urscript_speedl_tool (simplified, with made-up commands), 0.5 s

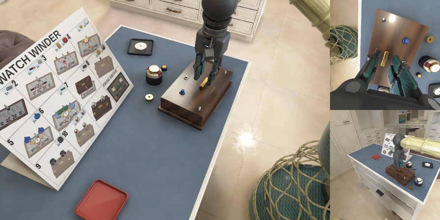R 141 540 613, 0 100 -1, -85 0 52, 32. Base. Camera 653, 2 76 65, 100 -3 0

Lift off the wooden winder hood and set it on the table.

speedl(in_tool([-0.001, 0.000, 0.021, 0.00, 0.00, 0.00]), a=5)
rq_move(192)
set_base([0.000, 0.000, 0.000])
